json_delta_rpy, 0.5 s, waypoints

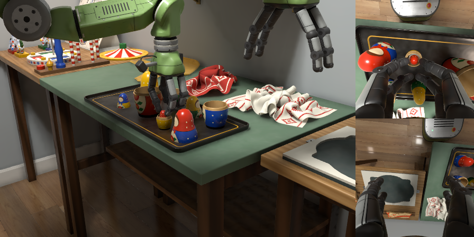R 480 -352 235, 0 0 -100, 0 100 0, 126, tips 18 -74 147, 18 74 147, -18 74 147, -18 -74 147. L 475 -16 57, 0 0 -100, 5 100 0, 20, tips 18 16 147, 18 -19 147, -18 -9 144, -18 9 144. Camera -162 -755 399, 63 69 -36, 73 -68 -3

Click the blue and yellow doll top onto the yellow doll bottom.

{"right": {"position": {"x": -0.2, "y": 0.0, "z": 0.2}}, "left": {"position": {"x": 8.0, "y": 57.7, "z": 46.6}, "rotation": {"roll": -0.1, "pitch": -0.2, "yaw": 7.1}, "grip": 0.37, "thumb": {"thumb_x": 0.0, "thumb_y": 15.0, "thumb_z": -1.0}, "index": {"index_x": 0.0, "index_y": -12.8, "index_z": 0.0}, "middle": {"middle_x": 0.0, "middle_y": -21.4, "middle_z": 2.6}, "ring": {"ring_x": 0.0, "ring_y": 21.4, "ring_z": 2.6}}}
